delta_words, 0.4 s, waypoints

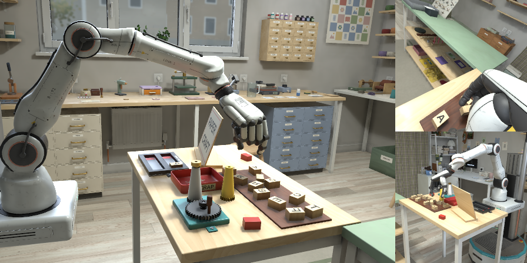R 190 326 1120, 12 98 15, 73 1 -68, 34, tips 21 28 177, 22 105 178, 9 62 106, -14 57 94, -31 56 85. Camera 435, 1 24 97, 100 -3 0

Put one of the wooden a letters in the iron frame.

R right 18 down 11 away 14 tipnear 6 cw 20 tipleft 6 close 1t500500500i499500500m500500500r500500500l500500500
